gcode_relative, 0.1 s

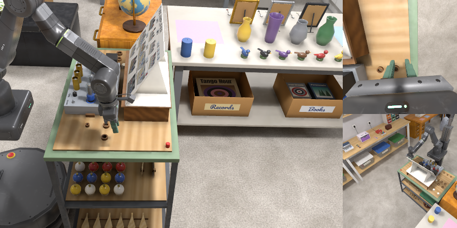R 591 -179 101, 15 0 -99, 2 -100 0, 28. Base. Camera 713 -1134 1068, 7 73 -68, 100 -3 7

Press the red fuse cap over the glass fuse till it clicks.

G91 G1 X23.0 Y-2.7 Z-3.0 A-0.1 B-0.7 C0.0 S27.9
